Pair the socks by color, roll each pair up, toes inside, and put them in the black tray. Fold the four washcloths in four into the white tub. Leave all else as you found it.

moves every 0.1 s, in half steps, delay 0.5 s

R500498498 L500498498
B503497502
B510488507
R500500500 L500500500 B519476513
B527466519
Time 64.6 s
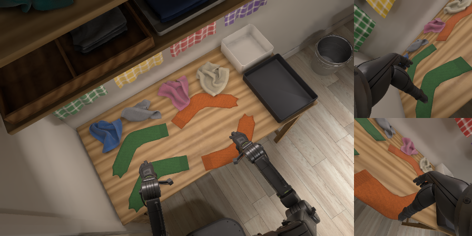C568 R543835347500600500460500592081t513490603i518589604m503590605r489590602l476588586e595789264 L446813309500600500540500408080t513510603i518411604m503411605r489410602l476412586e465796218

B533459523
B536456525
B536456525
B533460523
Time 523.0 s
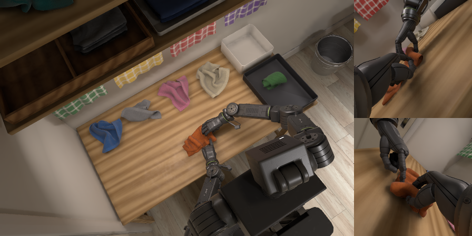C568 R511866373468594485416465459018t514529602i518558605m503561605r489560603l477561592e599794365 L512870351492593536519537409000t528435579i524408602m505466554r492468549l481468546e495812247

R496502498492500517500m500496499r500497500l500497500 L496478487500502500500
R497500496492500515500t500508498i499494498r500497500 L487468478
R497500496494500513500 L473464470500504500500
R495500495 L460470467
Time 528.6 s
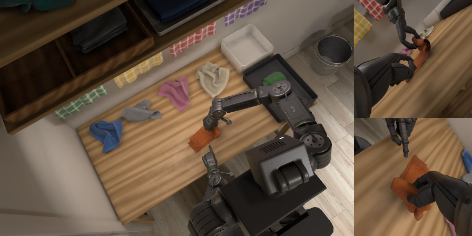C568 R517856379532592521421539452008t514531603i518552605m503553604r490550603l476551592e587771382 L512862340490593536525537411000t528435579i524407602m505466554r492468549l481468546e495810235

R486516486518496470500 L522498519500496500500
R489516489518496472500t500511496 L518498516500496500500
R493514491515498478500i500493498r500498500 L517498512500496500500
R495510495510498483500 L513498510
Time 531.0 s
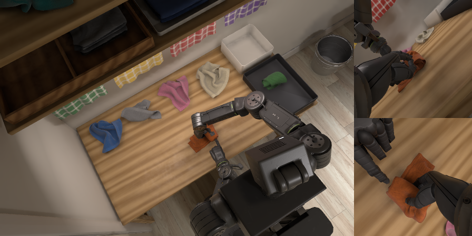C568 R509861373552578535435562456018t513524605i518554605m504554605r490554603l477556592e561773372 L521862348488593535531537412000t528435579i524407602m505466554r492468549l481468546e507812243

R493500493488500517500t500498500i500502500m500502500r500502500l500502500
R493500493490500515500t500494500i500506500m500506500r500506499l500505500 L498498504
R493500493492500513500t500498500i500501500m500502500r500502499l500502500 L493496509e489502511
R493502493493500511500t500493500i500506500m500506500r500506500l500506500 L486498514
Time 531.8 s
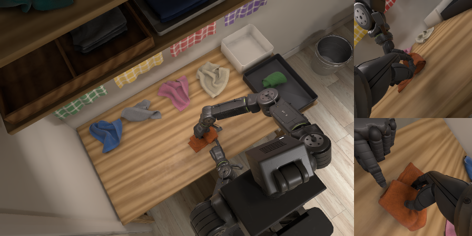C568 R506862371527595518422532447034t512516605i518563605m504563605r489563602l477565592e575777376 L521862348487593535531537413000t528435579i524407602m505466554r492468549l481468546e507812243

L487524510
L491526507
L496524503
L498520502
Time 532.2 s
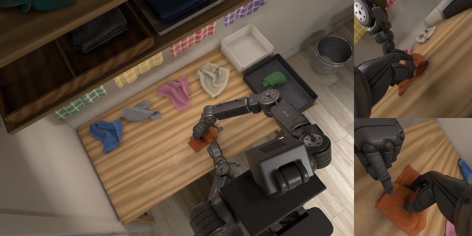C568 R504862370522597515420526446044t512511605i518567605m504567605r489568602l477569592e576778376 L517862352487593535531537412000t528435579i524407602m505466554r492468549l481468546e504813246

L500514500
L500510500
hold
hold
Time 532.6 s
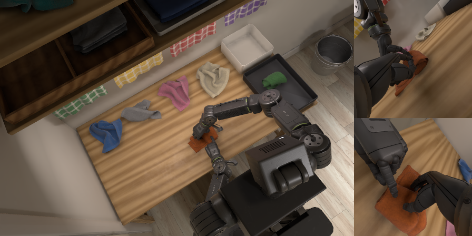C568 R504862370521597514420526446044t512511605i518568605m504568605r489568602l477570592e577778375 L515867354487593535531537413000t528435579i524407602m505466554r492468549l481468546e504813249

hold
hold
hold
hold
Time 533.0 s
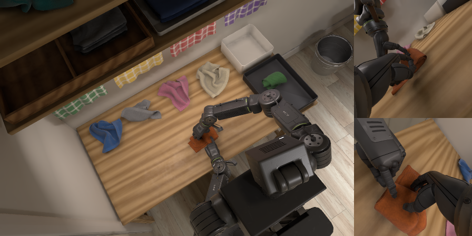C568 R504862370521597514420526446044t512511605i518568605m504568605r489568602l477570592e577778375 L515869354488593535531537413000t528435579i524407602m505466554r492468549l481468546e504813250

R502490498498498504500r500501500
R504478500495498509500t500494500i500506500m500506500r500506500l500506499
R508464503490500515500t500489500i500512500m500512500r500512500l500511498
R515456506488500519500t500488500i500513500m500513500r500512500l500511497
R521454509487500523500
R527456511485498522500
R533462514485500522500
R538472517485500522500
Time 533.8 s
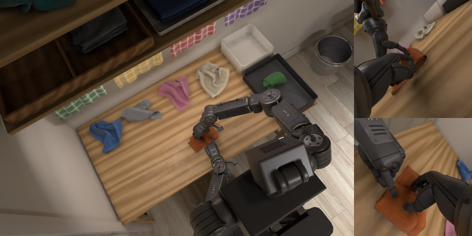C568 R504861370519597513419523445047t512509605i518569606m504569605r489570602l477571592e578778376 L515869354488593535531537413000t528435579i524407602m505466554r492468549l481468546e504813250

R542488519485500522500
R540506519485498524500
R531526514485498522500
R521540507485500522500e514540471
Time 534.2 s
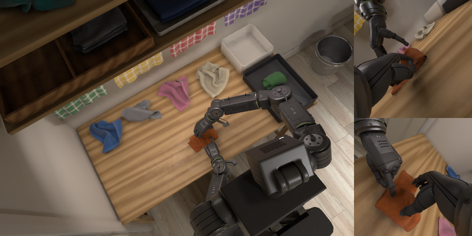C568 R507853371507600505418509444072t512497605i518582606m503582605r489581602l477582589e588777379 L515869354488593535531537412000t528435579i524407602m505466554r492468549l481468546e504813250

R512548503485500522500e498544468
R504550500485500522500
R500548498
R499542496495500507500
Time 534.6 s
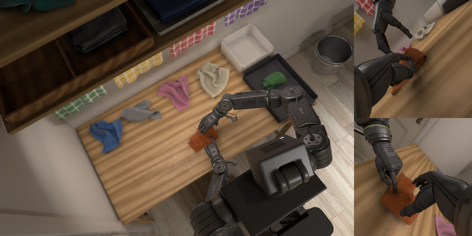C568 R513850375493600496418492444072t512497605i518582606m503582605r489582602l477582589e599778378 L515869354487593535531537412000t528435579i524407602m505466554r492468549l481468546e504813250

R499534496
R499524496
R500516496502500500500
hold
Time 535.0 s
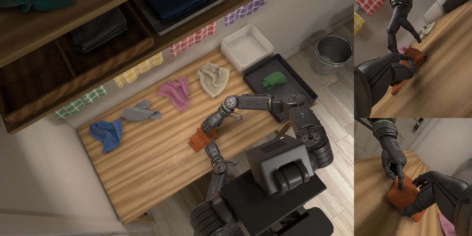C568 R515858376480597486420476445072t512497605i518582606m503582605r489582602l477582589e601786372 L515869354487593535531537412000t528435579i524407602m505466554r492468549l481468546e504813250

hold
hold
hold
R496500498505500495500t500502500i500498500m500498500r500498500l500499501
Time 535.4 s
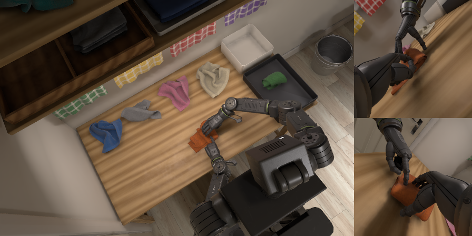C568 R515865376477596483421471445072t512497605i518582606m503582605r489582602l477582589e597790369 L515869354487593535531537412000t528435579i524407602m505466554r492468549l481468546e504813250

R495502495507500491500t501503500i500499500m500499500r500495500l500496502
R495502495t501508501i500496501m500498500
R497502496t500503500i500496500m500496500
R497500494498500500500t500503500m500495500r500498500l500498501
R497500494498500504500m500495500r500496500l500497501
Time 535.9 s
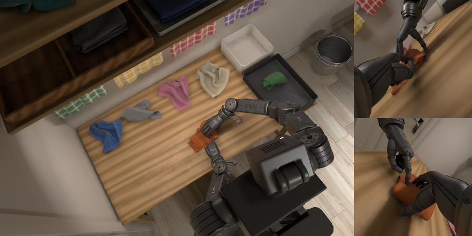C568 R515866375477596484421472445072t512497605i518582606m503582605r489582602l477582589e597791368 L515869354487593535531537412000t528435579i524407602m505466554r492468549l481468546e504813250

R495498493t500502500i500497500m500496500
R495498495498500504500t500503500i500496500m500495500r500496500l500496501
R495498495497500506500
R497500496497500506500i500497500m500495500r500496500l500496500
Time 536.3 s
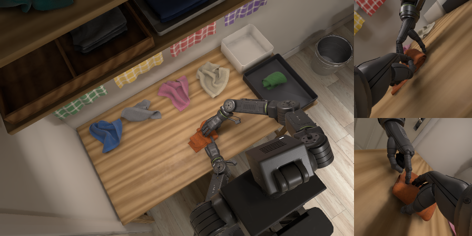C568 R514866375480597487420476445063t513503605i518578606m504579605r489577602l477578591e596790369 L515869354487593535531537412000t528435579i524407602m505466554r492468549l481468546e504813250

R497500496497500506500t500503500i500496500
R497500496495500505500m500495500r500496500l500497500
R495500495495500505500i500496500
R495500495495500505500t500503500i500496500m500495500r500496500l500497500
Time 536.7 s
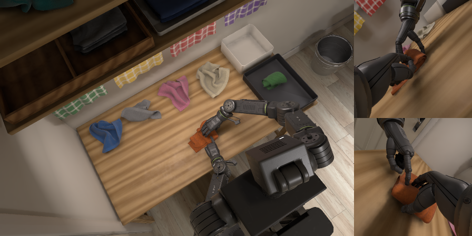C568 R513866374479597486421475445058t513504605i518575606m504575605r489574602l477575592e595791368 L515869354487593535531537412000t528435579i524407602m505466554r492468549l481468546e504813250

R495500493495500507500i500496500m500497500
R497502494495500509500t500506500i500495500m500496500r500496500l500496500
R497502494495500509500t500504500i500495500
R495502493495500509500t500504500i500494500m500495500r500496500l500496500
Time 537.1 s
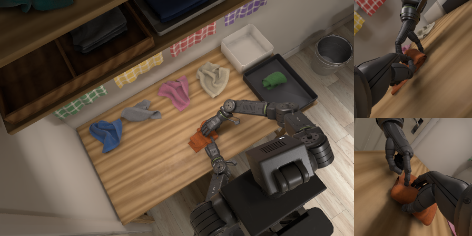C568 R513866374475595483422470445050t513507605i518570606m504569605r489569602l477570592e595792367 L515869354487593535531537412000t528435579i524407602m505466554r492468549l481468546e504813250

R495502495493500511500t500505500
R495502495492500513500i500496500m500496500r500495500l500496500
R495504495490500513500t500505500
R495504493490500515500t500505500i500496500m500496500r500496500l500496500
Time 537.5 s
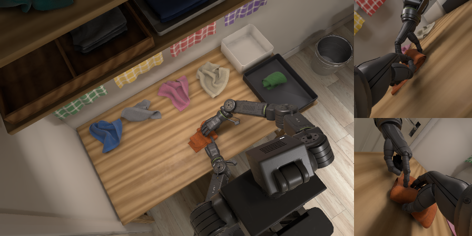C568 R512866373472594480423465446043t513510605i518566606m504565605r489565602l477567592e594793366 L515869354487593535531537412000t528435579i524407602m505466554r492468549l481468546e504813250

R497504494490500517500t500505500
R497502494488500519500t500505500i500495500m500495500r500496500l500496500
R497502494t500505500 Li500501500
R493502493495500507500t500505500i500495499m500495499r500495500l501496500
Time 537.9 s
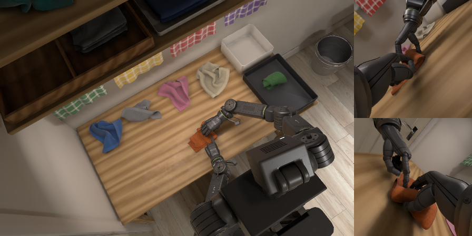C568 R511866373466591477425459448034t513514605i518560606m504560606r489561602l476562592e592795364 L515869354487593535531537412000t528435579i524407602m505466554r492468549l481468546e504813250

Rt500506500
R495502493t500506499i500494499r500492499l500493500 L500498498
R495502493t501512497i500492498m500496498 L500490496
R495500493t501517495i499489497m500494498r500494499l500495500 L501480494
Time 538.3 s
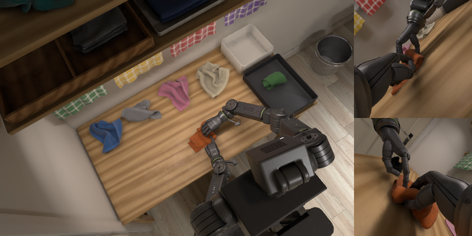C568 R510866372459587472429450450026t513519605i518557606m504557606r489557603l476558592e588796362 L515869354487593535531537413000t528435579i524407602m505466554r492468549l481468546e504813250

R495496493 L503468488i501499500
R497492494 L506462483
R497492494r501496499 L506470485
Rt501515496i500490497l500499500
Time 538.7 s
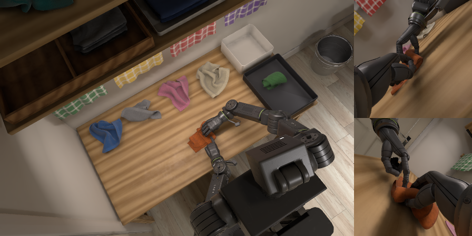C568 R509866372455584469431446452020t513521605i518554606m504554606r489552603l477553592e586797361 L515869354487593535531537413000t528435579i524408602m505466554r492468549l481468546e504813250

hold
Rm500496499r500496499
Rm500495499
Rt501516495l500499500
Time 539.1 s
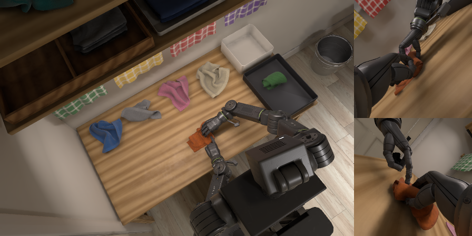C568 R508866371455584469431445452016t513524604i517552606m503552605r489549603l477548592e587797361 L515865353488593535531537413000t528435579i524407602m505466554r492468549l481468546e504813247

Ri500489497m500495498r501496499
L501496492
R498498498 L506490481e494498485
Rt500517495r500496499l500499500 L509486473
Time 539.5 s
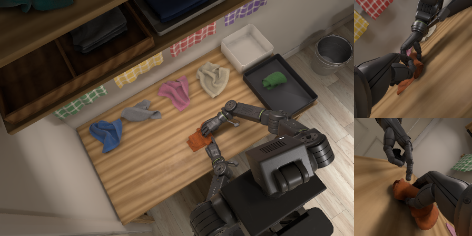C568 R508865371455584469431446452015t514524604i517552606m503551605r489549603l477547592e587797361 L516863352487593535531537412000t528435579i525407602m505466554r492468549l481468546e504813246

L509488473
R498496498502500496500 L506492481
R498492498507500491500m501495498r501496499e516490514 L503496488
R499488496512498483500e529482524
R497482496517498476500
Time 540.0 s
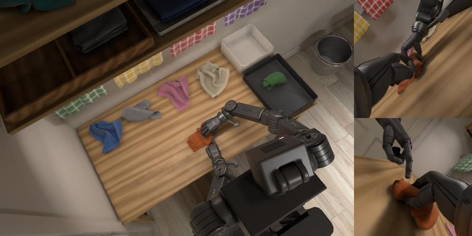C568 R508865371455584469431445452015t514524604i518551606m503551605r489548603l477546592e587797361 L516862350488593535531537412000t528435579i525407602m505466554r492468549l481468546e503813245

R495478493522498470500m500495498 L499500496
R493476491524498469500i499489496 L497500494500498500500
R491478491524498469500 L493500489
R491478491524498469500 L492498485500496500500
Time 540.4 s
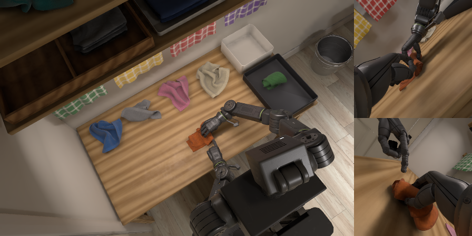C568 R508865371458586471430449451015t514523605i518551606m503551605r489548604l476545592e588797361 L517861347487593535531537413000t528435579i525407602m505466554r492468549l481468546e503812242

R489480491524498469500 L490498483500496500500
R487480488522498468500 L490498483500496500500
R488482486522498466500e457444537 L488500482502496500500
R486482486524498467500r500497499 L488500482502494500500
